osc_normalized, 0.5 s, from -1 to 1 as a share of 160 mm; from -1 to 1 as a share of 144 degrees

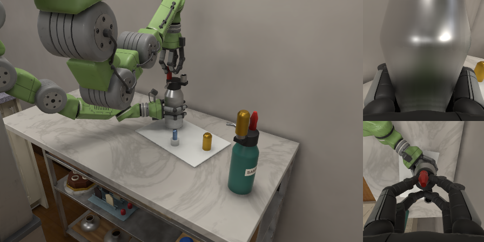R 601 -66 1179, 0 0 -100, 100 -3 0, 17, tips 17 -16 147, 18 17 147, -18 5 143, -18 -5 143. L 636 -101 1010, 68 -73 0, -73 -68 0, 30, tips 19 27 144, 18 -19 143, -18 -20 143, -18 19 143. Base. Camera -293 -674 1556, 74 46 -49, 54 -84 2

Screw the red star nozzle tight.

[0.002, 0.001, 0.000, 0.000, 0.000, -0.003, 0.67, -0.009, -0.143, 0.059, 0.013, 0.183, 0.077, 0.000, 0.110, 0.054, 0.000, -0.110, 0.053, 0.000, 0.000, 0.000, 0.000, 0.000, 0.000, 0.76, 0.000, 0.000, 0.000, 0.000, 0.000, 0.000, 0.000, 0.000, 0.000, 0.000, 0.000, 0.000, 0.000, 0.000, 0.000]
